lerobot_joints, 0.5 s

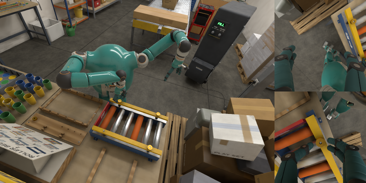R joints 115 34 -78 118 -75 82 158, 291 32 159, 0 -1 -100, -63 78 -1, 36, tips 0 -27 145, 12 27 146, -12 26 146. L joints 62 133 -28 117 -47 99 -43, 253 418 337, 0 0 -100, 45 -89 0, 126, tips 0 75 145, 12 -74 147, -12 -74 147. Torso joints 469. Base. Camera 897 -57 930, -64 23 -73, 20 97 12
{"right_j1.pos": 115.3, "right_j2.pos": 34.3, "right_j3.pos": -78.1, "right_j4.pos": 118.3, "right_j5.pos": -75.5, "right_j6.pos": 81.7, "right_j7.pos": 158.4, "right_grip.pos": 29, "right_thumb_x.pos": 0.0, "right_thumb_y.pos": -27.0, "right_thumb_z.pos": 145.3, "right_index_x.pos": 11.5, "right_index_y.pos": 26.6, "right_index_z.pos": 146.4, "right_middle_x.pos": -11.5, "right_middle_y.pos": 26.2, "right_middle_z.pos": 146.5, "left_j1.pos": 62.2, "left_j2.pos": 133.1, "left_j3.pos": -28.1, "left_j4.pos": 116.9, "left_j5.pos": -47.0, "left_j6.pos": 98.9, "left_j7.pos": -43.3, "left_grip.pos": 100, "left_thumb_x.pos": 0.0, "left_thumb_y.pos": 75.1, "left_thumb_z.pos": 145.4, "left_index_x.pos": 11.5, "left_index_y.pos": -74.1, "left_index_z.pos": 146.5, "left_middle_x.pos": -11.5, "left_middle_y.pos": -74.1, "left_middle_z.pos": 146.5, "t1.pos": 469.0, "forward.pos": 0.0, "left.pos": 0.0, "turn_left.pos": 0.0}

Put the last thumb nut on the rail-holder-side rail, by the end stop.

{"right_j1.pos": 110.4, "right_j2.pos": 54.8, "right_j3.pos": -73.8, "right_j4.pos": 124.9, "right_j5.pos": -72.3, "right_j6.pos": 87.0, "right_j7.pos": 136.4, "right_grip.pos": 29, "right_thumb_x.pos": 0.0, "right_thumb_y.pos": -27.2, "right_thumb_z.pos": 145.4, "right_index_x.pos": 11.5, "right_index_y.pos": 26.2, "right_index_z.pos": 146.4, "right_middle_x.pos": -11.5, "right_middle_y.pos": 26.1, "right_middle_z.pos": 146.6, "left_j1.pos": 62.3, "left_j2.pos": 133.2, "left_j3.pos": -28.3, "left_j4.pos": 116.9, "left_j5.pos": -47.0, "left_j6.pos": 98.8, "left_j7.pos": -43.4, "left_grip.pos": 100, "left_thumb_x.pos": 0.0, "left_thumb_y.pos": 75.1, "left_thumb_z.pos": 145.4, "left_index_x.pos": 11.5, "left_index_y.pos": -74.1, "left_index_z.pos": 146.5, "left_middle_x.pos": -11.5, "left_middle_y.pos": -74.1, "left_middle_z.pos": 146.5, "t1.pos": 469.1, "forward.pos": 0.0, "left.pos": 0.1, "turn_left.pos": 0.0}
